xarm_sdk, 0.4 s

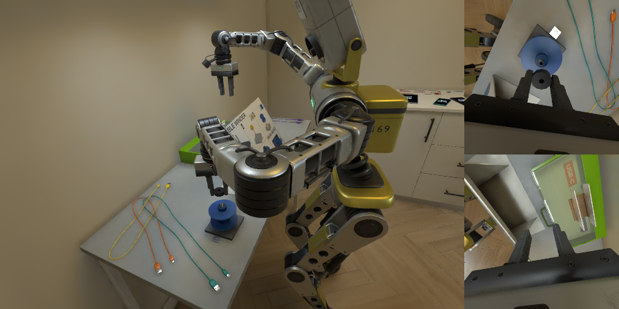R 451 -200 327, 0 0 -100, 91 -41 0, 40. L 389 228 135, 0 0 -100, 98 19 0, 32. Base. Camera 184 752 575, 24 -84 -49, -97 -22 -10
right.set_servo_cartesian([450.6, -199.9, 327.0, -180.0, 0.0, 65.9])
right.set_gripper_position(306)
left.set_servo_cartesian([389.2, 227.8, 135.1, -179.9, 0.0, 101.1])
left.set_gripper_position(248)
base.move(0.0, 0.0, 0.0)

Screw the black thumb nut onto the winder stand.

right.set_servo_cartesian([450.6, -200.0, 327.0, -179.9, 0.0, 65.9])
left.set_servo_cartesian([381.9, 242.9, 118.6, -180.0, 0.0, 101.0])
left.set_gripper_position(172)
